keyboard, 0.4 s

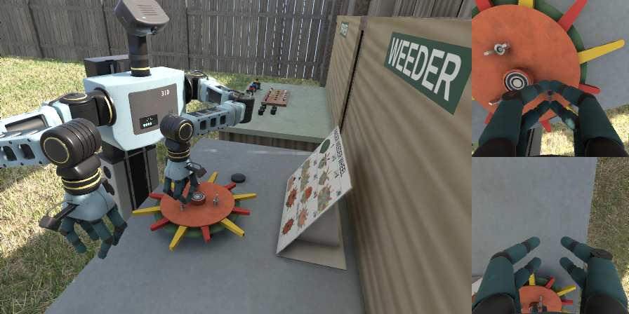R -263 421 418, 1 100 -2, -97 1 26, 30, tips 19 -23 131, 19 23 131, -19 23 131, -19 -23 131. L -146 497 687, 0 100 0, -55 0 -83, 0, tips 18 6 130, 19 -8 131, -19 -7 130, -19 7 130. Base. Camera 619, 1 46 89, 100 -3 0

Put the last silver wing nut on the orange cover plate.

R> x1 L> d2 f8 s1
